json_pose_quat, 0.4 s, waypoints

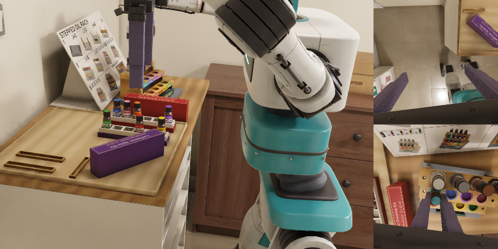R 467 -510 131, 0 0 -100, -33 -94 0, 20. L 370 239 368, 0 0 -100, 0 -100 0, 128. Base. Camera 267 1065 631, 1 -91 -41, -100 -4 6
{"right": {"position": [0.467, -0.510, 0.131], "rotation": [0.000, -0.986, 0.169, -0.002], "gripper": 0.020}, "left": {"position": [0.370, 0.239, 0.368], "rotation": [0.000, 1.000, 0.001, 0.000], "gripper": 0.128}, "base": [0.000, 0.000, 0.000]}

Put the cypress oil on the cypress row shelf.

{"right": {"position": [0.467, -0.510, 0.126], "gripper": 0.035}}
